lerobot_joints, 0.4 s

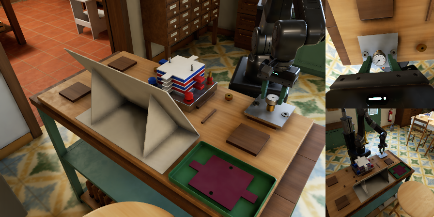R joints -19 19 103 0 58 36, 430 59 94, 0 0 -100, -29 -96 0, 47. Torso joints 328. Base. Camera 1228 34 645, -71 -34 -62, -39 92 -6
{"j1.pos": -19.0, "j2.pos": 18.7, "j3.pos": 103.4, "j4.pos": 0.1, "j5.pos": 58.0, "j6.pos": 35.8, "grip.pos": 43, "t1.pos": 327.5, "forward.pos": 0.0, "left.pos": 0.0, "turn_left.pos": 0.0}

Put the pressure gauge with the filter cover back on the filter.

{"j1.pos": -19.1, "j2.pos": 19.6, "j3.pos": 103.9, "j4.pos": 0.1, "j5.pos": 56.5, "j6.pos": 35.9, "grip.pos": 39, "t1.pos": 327.5, "forward.pos": -0.1, "left.pos": -0.1, "turn_left.pos": 0.0}
